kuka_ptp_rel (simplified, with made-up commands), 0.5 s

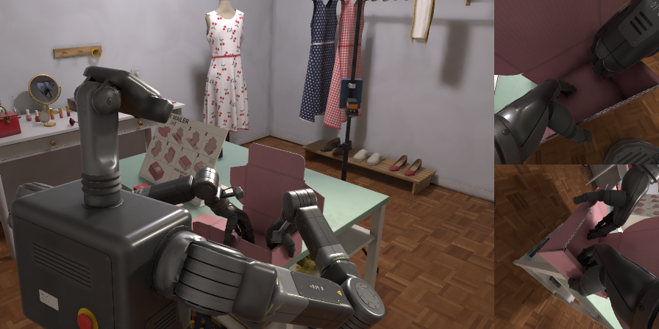R joints 58 34 -50 99 62 -77 -40, 533 -124 830, 31 -21 -93, 15 97 -18, 24, tips 15 31 124, 21 71 125, 4 69 125, -12 66 122, -27 68 109. L joints 64 24 -61 101 49 -83 60, 497 13 832, -25 -22 -94, -96 16 21, 95, tips 15 6 124, 21 -104 125, 4 -105 125, -12 -104 121, -28 -102 103. Torso joints 228. Base. Camera -402 -550 1516, 80 47 -37, 51 -86 0

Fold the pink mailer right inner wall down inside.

R: GRIP(0.0)
R: SET_thumb({thumb_x 2.4, thumb_y 19.8, thumb_z -13.1})
R: SET_index({index_x 0.4, index_y -13.1, index_z -5.4})
R: SET_middle({middle_x 0.6, middle_y -10.5, middle_z -3.2})
R: SET_ring({ring_x 0.0, ring_y -6.7, ring_z -1.9})
R: SET_little({little_x 0.1, little_y -4.6, little_z 0.0})
L: GRIP(92.8)
L: SET_ring({ring_x 0.0, ring_y -0.9, ring_z 0.5})
SET_base({forward 0.0, left 0.0, turn_left -0.05})
